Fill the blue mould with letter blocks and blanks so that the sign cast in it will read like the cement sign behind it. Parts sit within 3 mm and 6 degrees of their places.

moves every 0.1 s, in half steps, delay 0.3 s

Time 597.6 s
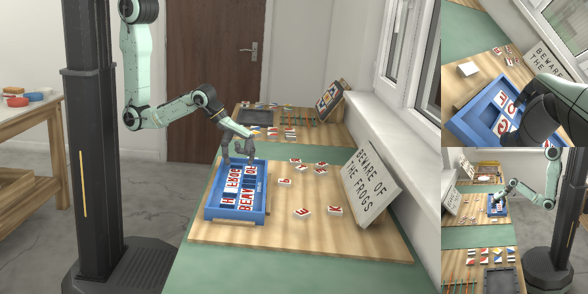C519 R524635598503599483600497502038t520516648i519596650m508552585r487549575e425611647

R611498538500436500500
R616498540502454499500
R620498543502474499500
R620498543
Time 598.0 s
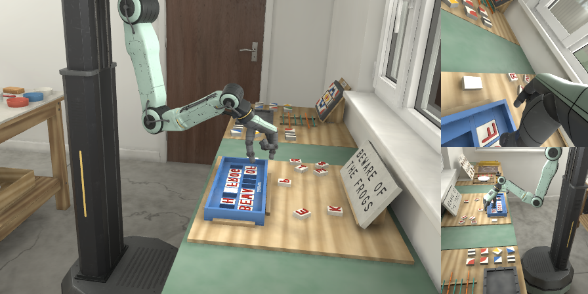C519 R547633605511598486584499554039t520516648i519596650m508552589r487549579e446610634

R620500543
R618502544501500497500
R610510541
R604518537
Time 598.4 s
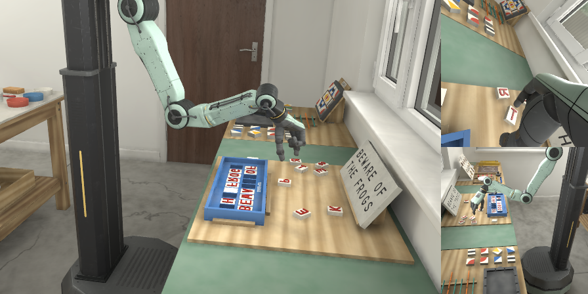C519 R574633615512599488574499567039t520516648i519596650m508552589r487549580e469602627

R588524531
R564526523
R540522514
R517512508
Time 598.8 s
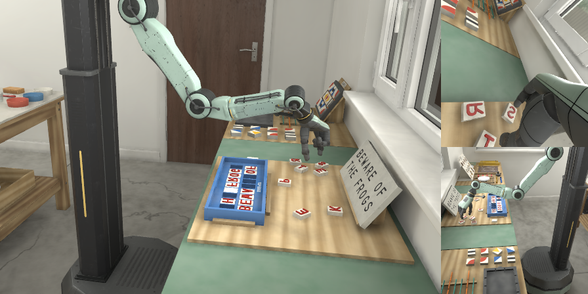C519 R598636623512599489574499567039t520516648i519596650m508552589r487549580e488592628

hold
hold
hold
R501520497t500503500i500497500
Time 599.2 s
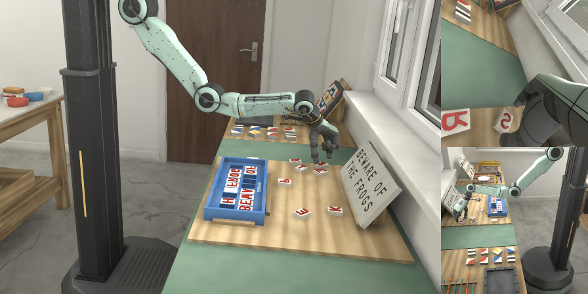C519 R605640626513599489574498567039t520516648i519596650m508552589r487549580e495586628

R501534497t500507500i500493500
R499526498t500510500i500490500
R500508500t500511500i501490500
Rt499509500i500495500
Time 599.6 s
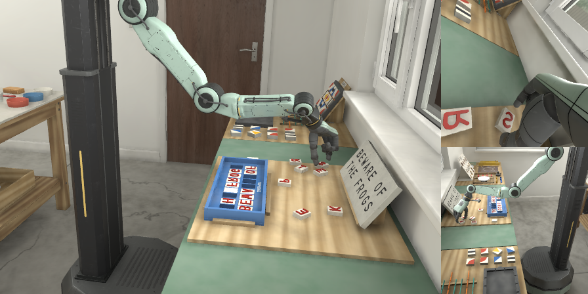C519 R605643626513598489574498567037t520517648i519594650m508552589r487549580e495586628

Rt500497500i500499500
Rt501500500i500495499m500500499r500500499
R497496499t501504499i501491498m500500497r500500496
R490480498t500509498i501490498m500500496
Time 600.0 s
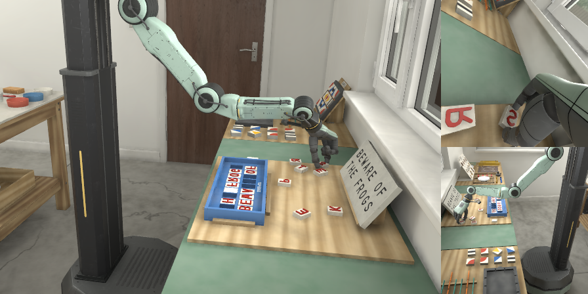C519 R605645626513598489574498567024t519527649i520587650m508552589r487549580e495586628

R478464495m500500496r500500496
R455456488t500510498i501491498m500500496r500500497
R432458483m500500496r500500497
R415464480t501510499m500500496r500501497
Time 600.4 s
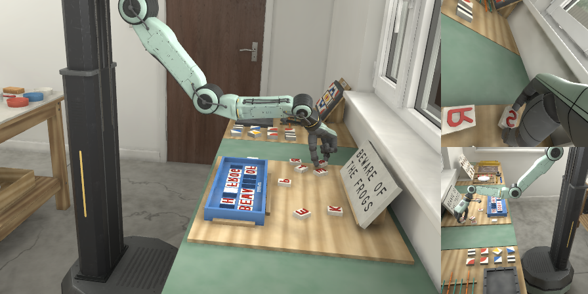C519 R603642625514598489574498567024t520525648i520584650m508552586r487549576e494587628

R402470475m500500496r500501497
R391480474
R385490472m500500497r500501497
R384498471501504502500
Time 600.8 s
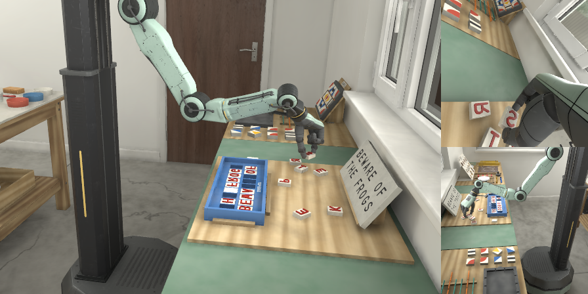C519 R588633622514598488574497567023t519525648i520584649m508552581r487550572e483595628

R383502471502514504500m500501498r500501498
R385504472504528505500
R392502473507550501500
R398504475509564500500
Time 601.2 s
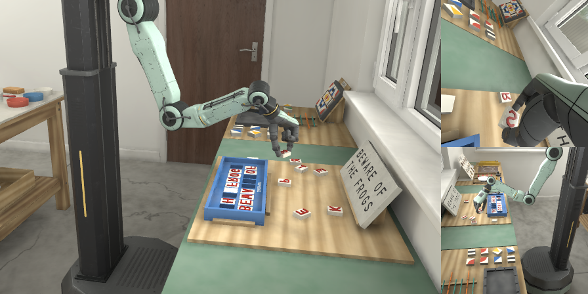C519 R562630615514598488576497565023t519525649i520584649m508552577r487551569e464604630

R403512477509568500500
R407520477508568498500
R420524480507560497500
R440526484505546497500
